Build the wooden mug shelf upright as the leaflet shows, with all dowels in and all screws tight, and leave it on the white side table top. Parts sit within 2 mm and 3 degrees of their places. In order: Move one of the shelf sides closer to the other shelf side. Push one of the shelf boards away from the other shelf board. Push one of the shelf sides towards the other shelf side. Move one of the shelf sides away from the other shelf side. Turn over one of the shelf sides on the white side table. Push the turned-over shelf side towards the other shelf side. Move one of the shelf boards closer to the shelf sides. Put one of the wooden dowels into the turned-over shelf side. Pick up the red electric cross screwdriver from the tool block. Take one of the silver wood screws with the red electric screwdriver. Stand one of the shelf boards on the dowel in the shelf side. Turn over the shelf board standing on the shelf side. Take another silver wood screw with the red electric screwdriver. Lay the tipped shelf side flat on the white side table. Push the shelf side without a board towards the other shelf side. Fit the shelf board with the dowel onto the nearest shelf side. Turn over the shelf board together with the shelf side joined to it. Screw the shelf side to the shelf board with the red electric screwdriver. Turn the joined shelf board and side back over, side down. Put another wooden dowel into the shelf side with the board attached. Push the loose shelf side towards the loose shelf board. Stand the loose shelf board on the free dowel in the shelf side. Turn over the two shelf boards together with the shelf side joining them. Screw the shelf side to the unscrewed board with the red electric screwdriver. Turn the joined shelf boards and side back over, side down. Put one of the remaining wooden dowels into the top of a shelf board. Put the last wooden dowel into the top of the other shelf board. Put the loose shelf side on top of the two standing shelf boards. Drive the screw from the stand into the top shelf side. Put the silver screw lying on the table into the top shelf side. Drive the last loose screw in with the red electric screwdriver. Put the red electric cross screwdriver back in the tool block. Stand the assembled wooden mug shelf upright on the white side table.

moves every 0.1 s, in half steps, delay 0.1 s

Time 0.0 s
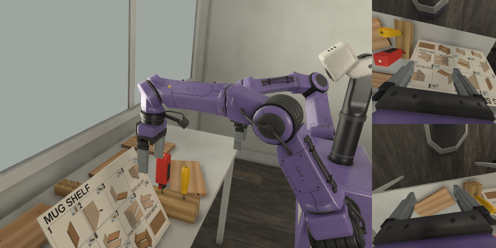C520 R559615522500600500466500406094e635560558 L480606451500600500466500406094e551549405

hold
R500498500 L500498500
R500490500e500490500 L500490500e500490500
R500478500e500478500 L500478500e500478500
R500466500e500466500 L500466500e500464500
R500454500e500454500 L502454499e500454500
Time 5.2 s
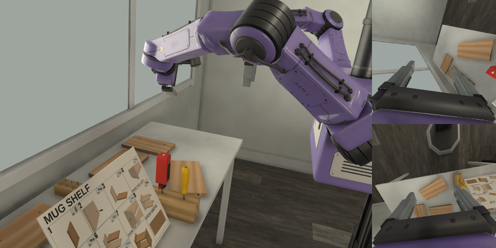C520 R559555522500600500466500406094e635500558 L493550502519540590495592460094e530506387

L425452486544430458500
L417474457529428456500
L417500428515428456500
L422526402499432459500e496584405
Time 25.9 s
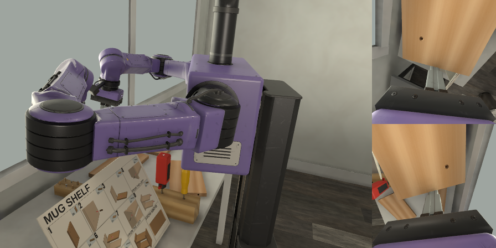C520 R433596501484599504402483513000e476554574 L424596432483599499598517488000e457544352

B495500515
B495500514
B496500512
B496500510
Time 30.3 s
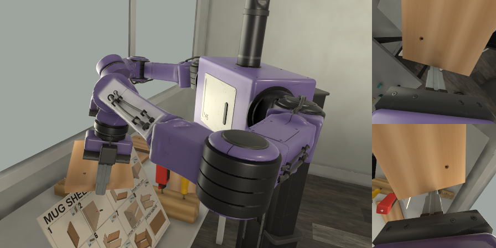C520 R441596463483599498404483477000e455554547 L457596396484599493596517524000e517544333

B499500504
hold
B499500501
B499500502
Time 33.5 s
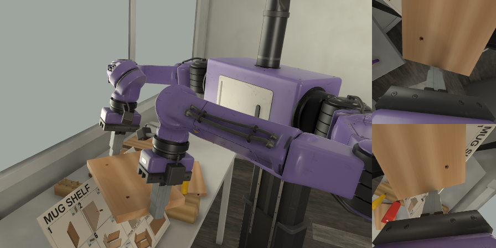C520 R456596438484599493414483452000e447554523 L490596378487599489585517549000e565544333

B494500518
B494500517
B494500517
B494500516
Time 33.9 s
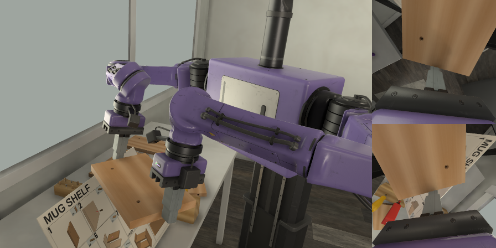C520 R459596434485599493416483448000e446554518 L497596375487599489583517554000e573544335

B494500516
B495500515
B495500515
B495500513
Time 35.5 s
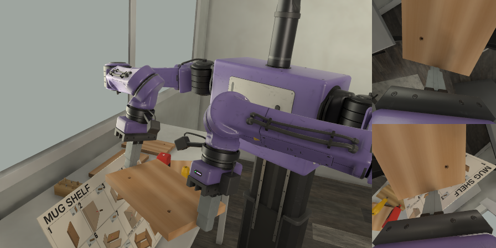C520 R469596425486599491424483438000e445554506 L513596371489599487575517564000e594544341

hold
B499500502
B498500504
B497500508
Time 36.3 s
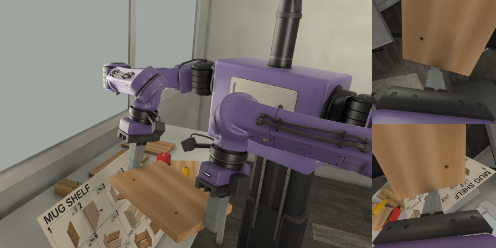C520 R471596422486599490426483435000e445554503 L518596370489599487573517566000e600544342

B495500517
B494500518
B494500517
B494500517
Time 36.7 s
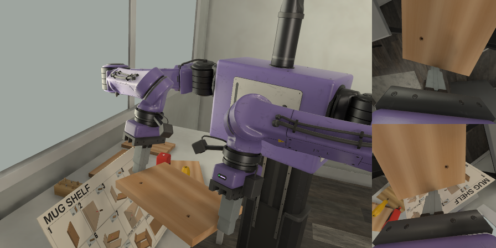C520 R475596419487599490429483432000e445554499 L524596369490599486570517570000e608544346

B494500516
B495500515
B496500513
B496500511
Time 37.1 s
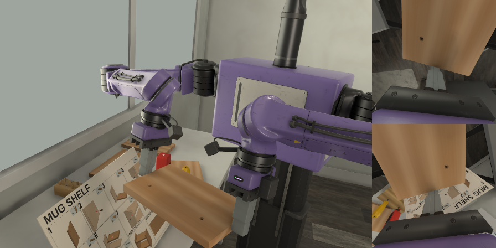C520 R480596416487599489432483428000e445554494 L531596369491599486566517573000e615544349

B497500508
B498500506
hold
B498500506
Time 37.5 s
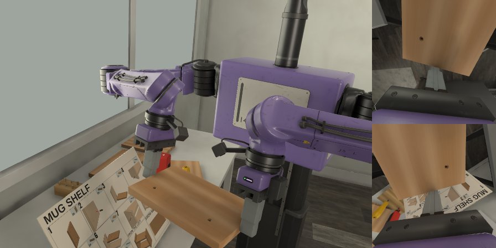C520 R482596415487599489434483427000e446554492 L534596369491599486564517575000e619544351

B493500519
B488500535
R521492492 L496494515 B485499544
R524492493494496499500 B486499541
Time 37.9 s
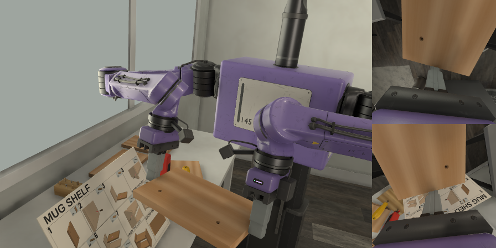C520 R486596412489599488438484423000e447554487 L540596369492599485561517578000e627544356

B491500525
L484496512 B495500506
R504500491 B492500493
R505498493 B484500486
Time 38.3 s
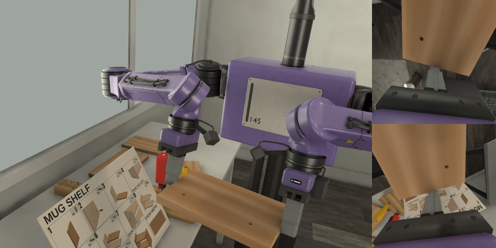C520 R496596408488598487445482418000e448554480 L554596370492598484554517582000e639544363

B475500482
L494490522 B467501478
B459501473
R518492498496498498500 B453501468
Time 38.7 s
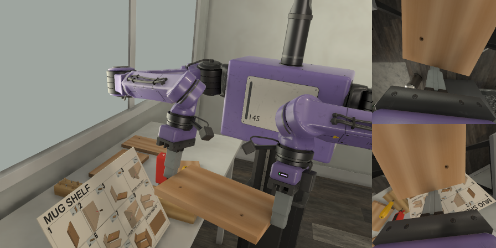C520 R495596420488599488441483421000e453554495 L551596379492599485558517580000e638544369

B447502465
R513496494 L486496515 B441502460
B436502458
B432503455
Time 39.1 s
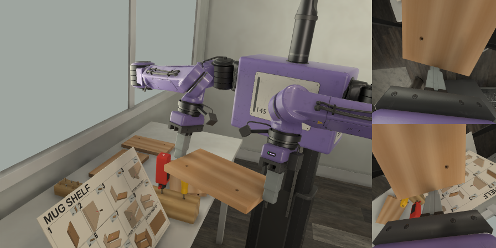C520 R501596448487599489433483428000e467554527 L552596401491599486566516573000e638544382

L494492518 B429503452
B427503452
B427503452
B427503451
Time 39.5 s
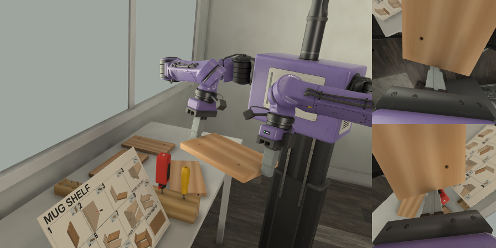C520 R514596485485598491424483438000e491554566 L559596431489599487575517564000e640544400

R514494488 B429503452
B431503453
B434503455
B437503459
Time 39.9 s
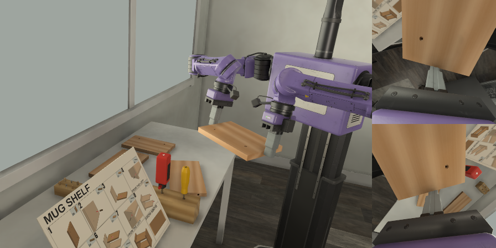C520 R532596520484598493415483449000e521554604 L569596460487599489584517552000e644544418

B443502463
B449502467
B455502471
R508496482 B462501475
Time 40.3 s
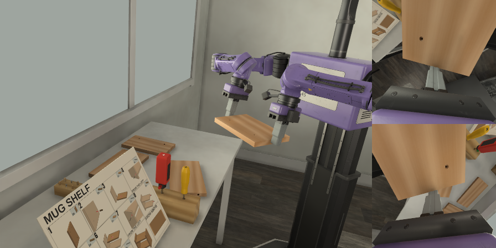C520 R551596546483598495410482459000e549554630 L580596483486599490589517542000e650544432

B470501482
R507496481 L494498512 B479501486
B487501491
B495501496
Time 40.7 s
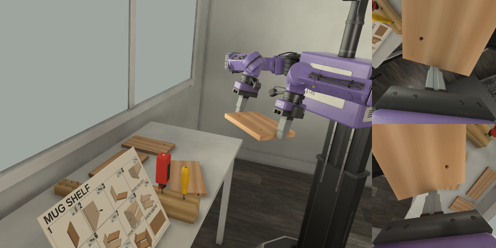C520 R562596559483598496408482465000e565554643 L588596494485598491592517537000e654544439

B502501492
B508500481
B512500466
L493496521 B516500454
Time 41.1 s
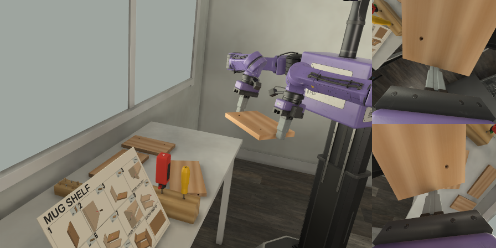C520 R562596561483598497407483467000e567554646 L586596495485599492592517535000e651544439

B520499444
B523499434
R505496487 L495496520 B526499427
B528498422
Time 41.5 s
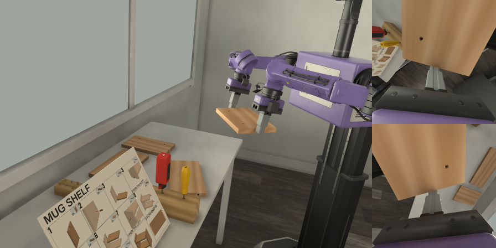C520 R555596575482598499403483481000e572554658 L569596507484599494596517520000e625544441

B530498416
B530498415
L502494522 B530498417
L503494520506504502500 B529498419
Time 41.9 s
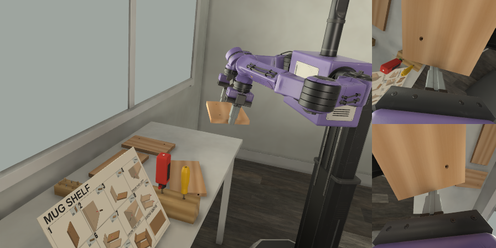C520 R548596598483598503402483503000e584554675 L546596528483599498599517498000e587544452

B527498424
B525498431
L508494515 B522498440
B518499451
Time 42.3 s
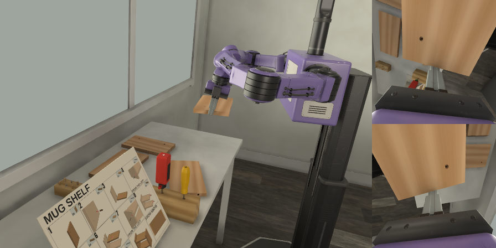C520 R546596621484598507405483524000e598554688 L530596553483599502596517477000e553544470

B513499464
L511494512 B508499478
R500492477 B504499490
L511494509
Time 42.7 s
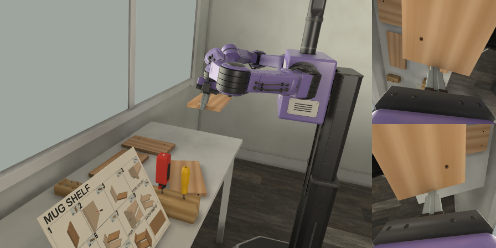C520 R548596633485598508408483535000e607554694 L523596568483599503593517466000e537544482

hold
hold
hold
R496496485
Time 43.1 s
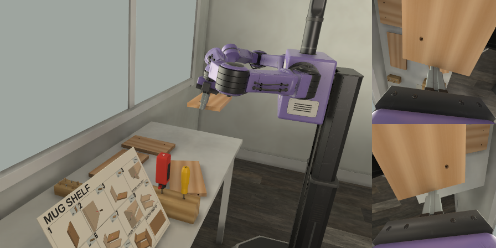C520 R548596633485598509408483535000e607554694 L523596568483598504592517466000e537544482

hold
hold
hold
R517530493 L528532525 B500500500
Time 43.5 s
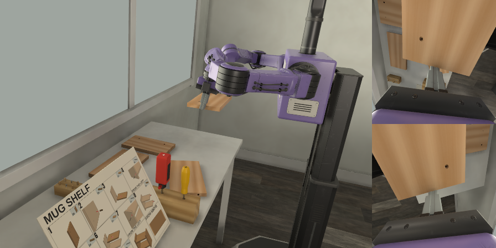C520 R548596633485598508408483535000e607554694 L523596568483598504592517466000e537544482

R535568507 L548570538504502499500
R552602516 L568602547
R560614520495496504500 L573612552
R562618520 L575616551e488572545
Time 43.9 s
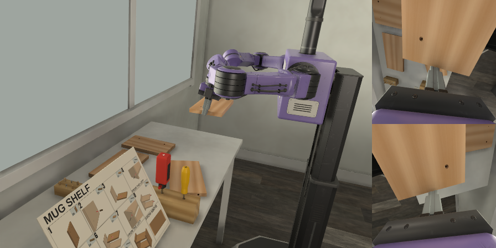C520 R552605635485598509408483535000e613557696 L528605570483599503593517466000e536548485

R563618517 L574618549e492576550
R563618515 L574618547506502500500
R563618515e573526506 L574618549
R563618517494496502500 L574618549
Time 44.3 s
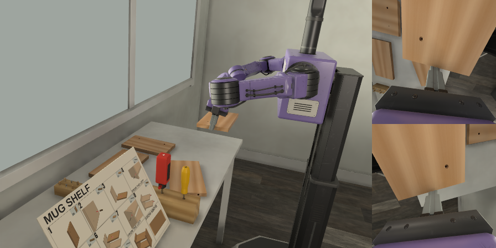C520 R562624641484598508408482535000e626561699 L538624576483599503593517467000e534559492

R562618520 L575618551
R562616520 L575618551
R561616518 L574616549
R561612516496496501500 L572612548508502498500
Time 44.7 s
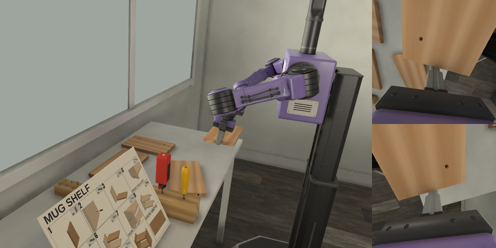C520 R572644647484598508408483535000e636564700 L548644581483598503593517467000e535570502

R556606513 L567606545e532578553
R546596508 L556596542e534572544
R534584503 L545584535e533562536
R519568494 L531566527e528546525
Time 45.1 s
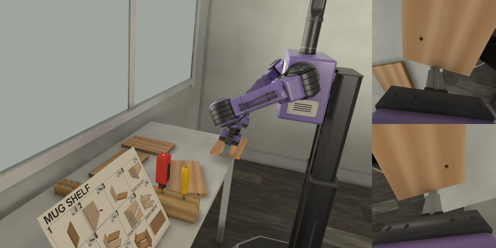C520 R581662652485598508408483534000e641566699 L558662586483599503593517467000e539582510

R507552488495496504500 L520552519e521534515
R499532484 L511530516e515522508
L508514514
hold
